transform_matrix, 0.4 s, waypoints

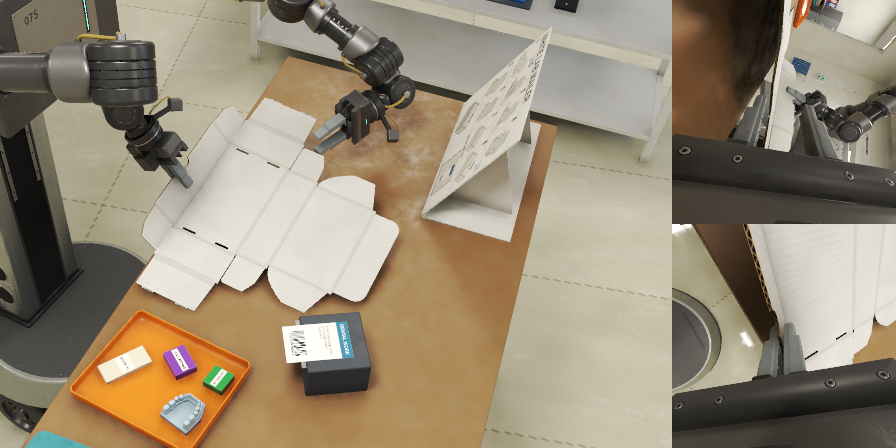R 402 -16 912, 45 21 -87, 89 -11 44, 3. L 592 210 931, -39 -89 -22, 0 -24 97, 40. Base. Camera 1129 -1028 2067, -25 65 -71, 90 43 7
right matrix: 0.003 0.891 0.453 0.402 0.971 -0.111 0.212 -0.016 0.240 0.439 -0.866 0.912; gripper: 0.003
left matrix: 0.920 0.003 -0.392 0.592 -0.380 -0.241 -0.893 0.210 -0.097 0.970 -0.221 0.931; gripper: 0.040
base: 0.000 0.000 0.000

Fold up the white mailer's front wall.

right matrix: 0.005 0.892 0.452 0.402 0.970 -0.115 0.216 -0.015 0.244 0.437 -0.866 0.912; gripper: 0.000
left matrix: 0.922 0.002 -0.387 0.591 -0.375 -0.248 -0.893 0.198 -0.098 0.969 -0.228 0.921
